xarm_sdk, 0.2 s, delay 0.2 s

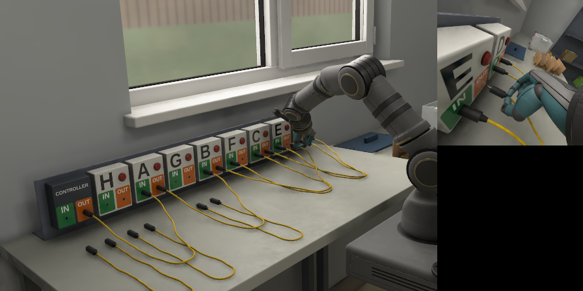R 582 -189 46, 41 -5 -91, -12 -99 0, 0, tips 14 30 91, 16 43 92, 6 38 53. Base. Camera -387 1073 487, 71 -66 -25, -69 -72 -6
arm.set_servo_cartesian([582.2, -189.1, 46.1, 180.0, -24.2, -7.2])
arm.set_gripper_position(0)
arm.move_thumb(14.2, 30.3, 90.8)
arm.move_index(15.9, 43.5, 91.8)
arm.move_middle(5.5, 37.7, 53.2)
base.move(0.0, 0.0, 0.0)

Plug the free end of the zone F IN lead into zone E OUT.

arm.set_servo_cartesian([585.3, -189.7, 45.4, 179.9, -24.7, -7.2])
arm.set_gripper_position(3)
arm.move_thumb(16.0, 41.9, 84.8)
arm.move_index(18.7, 32.6, 84.7)
arm.move_middle(5.5, 37.3, 53.4)
base.move(0.3, 0.0, 0.0)
